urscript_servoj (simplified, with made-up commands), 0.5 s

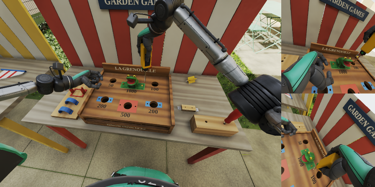R joints 75 10 -52 83 49 -85 21, 565 59 1072, -1 -1 -100, 82 57 -1, 36, tips 16 21 124, 22 73 126, 4 71 125, -12 69 122, -28 66 109. L joints 43 88 -64 111 146 -12 -6, 487 264 952, 14 -81 -57, -99 -17 -1, 10, tips 17 -29 106, 18 -65 108, 6 -44 74, -10 -40 66, -22 -40 59. Torso joints 283. Base. Head 8 45. Camera 118 12 1334, 64 10 -76, 14 -99 -1
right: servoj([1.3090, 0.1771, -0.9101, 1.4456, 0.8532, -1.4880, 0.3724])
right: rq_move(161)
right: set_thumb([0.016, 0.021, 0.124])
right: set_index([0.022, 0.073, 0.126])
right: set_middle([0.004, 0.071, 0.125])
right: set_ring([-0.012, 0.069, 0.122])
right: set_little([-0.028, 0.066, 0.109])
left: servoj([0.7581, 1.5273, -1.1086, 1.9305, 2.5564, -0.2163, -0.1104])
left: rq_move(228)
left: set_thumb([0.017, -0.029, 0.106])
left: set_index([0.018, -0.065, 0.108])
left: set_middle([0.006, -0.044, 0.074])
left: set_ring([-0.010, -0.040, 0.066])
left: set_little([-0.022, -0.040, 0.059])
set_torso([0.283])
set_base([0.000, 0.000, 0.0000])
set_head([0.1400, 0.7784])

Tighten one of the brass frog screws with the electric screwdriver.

right: servoj([1.2820, 0.1268, -0.9526, 1.4087, 0.7767, -1.4496, 0.4430])
right: rq_move(200)
right: set_thumb([0.019, 0.065, 0.105])
right: set_index([0.020, 0.045, 0.116])
right: set_middle([0.005, 0.056, 0.120])
right: set_ring([-0.012, 0.062, 0.120])
right: set_little([-0.027, 0.066, 0.109])
left: servoj([0.7569, 1.5282, -1.1079, 1.9315, 2.5611, -0.2160, -0.1148])
left: rq_move(229)
set_base([0.000, 0.000, 0.0001])
set_head([0.1403, 0.7756])
